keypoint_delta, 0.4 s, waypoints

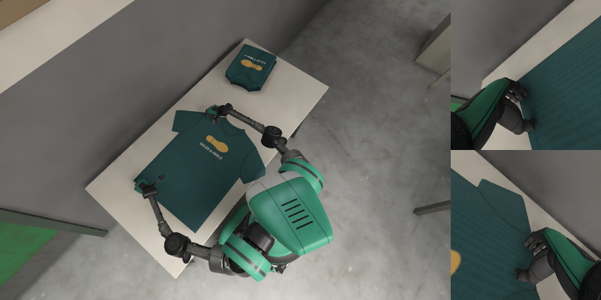R -82 1429 844, -1 100 -1, -78 0 62, 52, tips 15 13 124, 21 81 126, 4 81 125, -12 81 122, -28 83 109. L -456 1432 371, -1 100 0, 79 0 -62, 52, tips 15 -14 124, 21 -80 125, 4 -80 125, -12 -81 122, -28 -83 109. Base. Camera 2248, 0 92 40, 100 0 0

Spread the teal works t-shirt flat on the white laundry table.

R500505500504499497497499503t500500500i500500500m500500500r500500500l500500500 L500505500503500498496499503t500501500i501500500m500500500r500499500 B500500500
